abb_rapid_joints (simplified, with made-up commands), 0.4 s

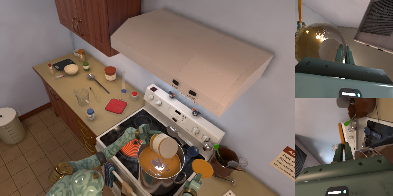R joints 64 60 -36 121 62 -72 -28, 579 -277 360, 95 19 -26, -26 -5 -97, 8. L joints 54 7 -18 96 -90 39 56, 565 16 458, 33 -80 51, 19 58 79, 7. Torso joints 374. Base. Camera 7 -360 1375, 54 48 -69, 71 -70 7
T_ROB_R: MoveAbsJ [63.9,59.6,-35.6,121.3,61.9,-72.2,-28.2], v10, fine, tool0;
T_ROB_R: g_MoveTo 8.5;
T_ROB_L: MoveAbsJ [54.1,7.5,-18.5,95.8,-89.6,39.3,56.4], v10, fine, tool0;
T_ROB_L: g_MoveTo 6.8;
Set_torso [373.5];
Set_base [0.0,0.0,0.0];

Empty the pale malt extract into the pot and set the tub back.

T_ROB_R: g_MoveTo 0.0;
T_ROB_L: MoveAbsJ [54.2,7.4,-18.5,95.8,-89.5,39.3,56.2], v10, fine, tool0;
T_ROB_L: g_MoveTo 0.0;
